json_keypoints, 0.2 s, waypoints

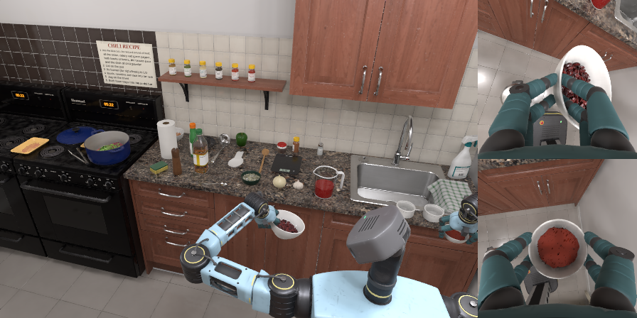R 469 -371 279, 41 -11 -91, -25 -97 0, 70, tips 19 -41 130, 19 45 131, -19 44 131, -19 -41 131. L 538 289 201, 54 -24 -80, 9 -94 34, 0, tips 18 8 130, 19 -5 129, -19 -8 129, -19 6 130. Base. Camera -592 257 1161, 85 12 -51, 14 -99 0
{"right": {"points": [420.4, -358.5, 387.8, 480.8, -327.9, 279.1, 458.2, -414.5, 279.1], "thumb": [19.0, -41.1, 130.5], "index": [18.6, 44.6, 131.2], "middle": [-18.6, 44.1, 130.9], "ring": [-18.6, -41.5, 131.2]}, "left": {"points": [472.5, 317.4, 297.8, 538.6, 279.2, 204.7, 536.9, 297.9, 197.9], "thumb": [17.8, 8.3, 130.3], "index": [18.6, -4.6, 129.5], "middle": [-18.6, -8.4, 129.4], "ring": [-18.6, 5.9, 130.2]}, "base": [0.0, 0.0, 0.000]}

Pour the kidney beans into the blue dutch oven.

{"right": {"points": [420.1, -358.0, 388.4, 478.7, -334.7, 279.6, 459.7, -407.2, 279.7], "thumb": [18.5, -13.0, 126.3], "index": [20.6, -0.4, 120.1], "middle": [-16.6, -0.9, 118.9], "ring": [-16.6, 1.5, 119.2]}, "left": {"points": [471.9, 318.4, 298.8, 538.0, 279.5, 206.0, 536.3, 298.1, 199.1], "thumb": [18.2, -16.6, 115.3], "index": [18.6, 28.4, 104.4], "middle": [-18.6, 25.8, 104.8], "ring": [-18.6, -29.2, 103.0]}, "base": [-0.2, 29.1, 0.000]}
